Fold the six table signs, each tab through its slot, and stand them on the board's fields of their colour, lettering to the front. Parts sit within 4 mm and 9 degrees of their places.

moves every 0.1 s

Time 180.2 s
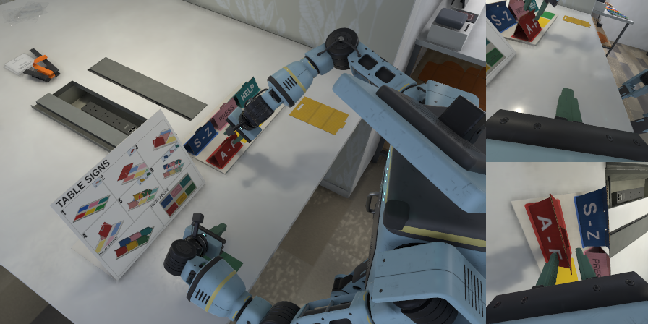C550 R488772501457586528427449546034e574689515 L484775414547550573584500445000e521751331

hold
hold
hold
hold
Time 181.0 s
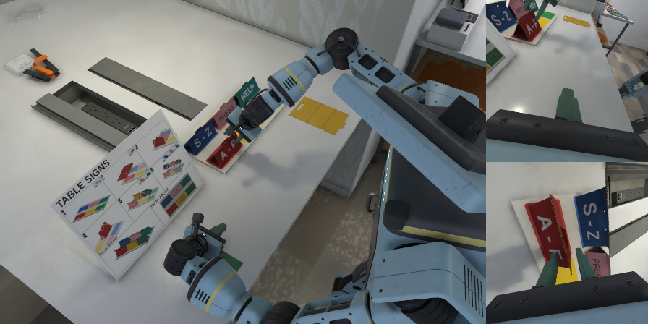C550 R488772501457586528428449546034e574689515 L484775414548550573584500445000e521751331

hold
hold
hold
hold
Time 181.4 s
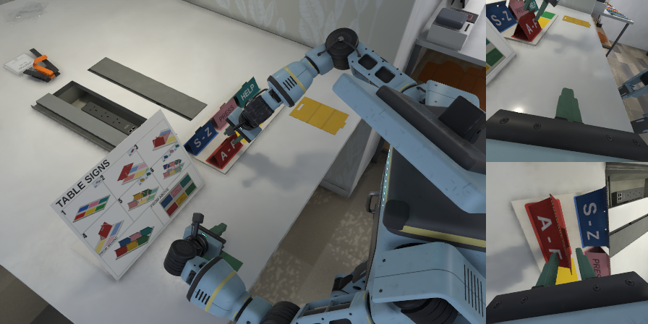C550 R488772501457586528428449546034e574689515 L484775414548550573584500445000e521751331

hold
hold
hold
hold
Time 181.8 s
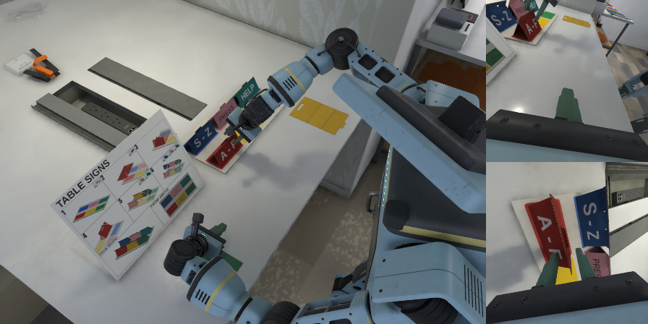C550 R488772501457586528427449546034e574689515 L484775414548550573584500445000e521751331

hold
hold
hold
hold
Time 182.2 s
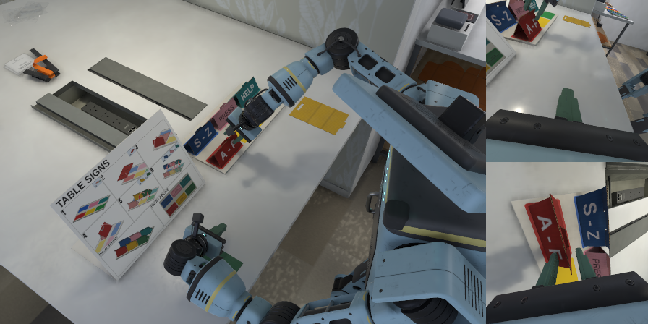C550 R488772501457586528427449546034e574689515 L484775414548550573584500445000e521751331

hold
hold
hold
hold
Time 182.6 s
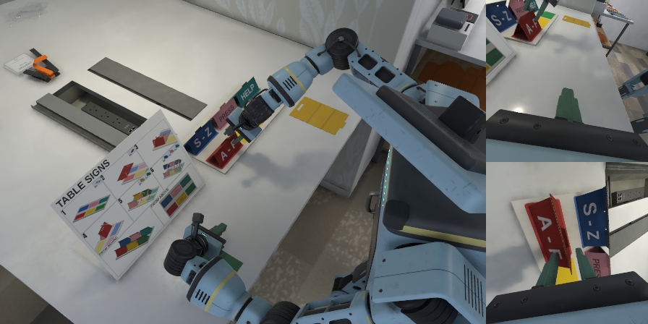C550 R488772501457586528427449546034e574689515 L484775414548550573584500445000e521751331

hold
hold
hold
hold
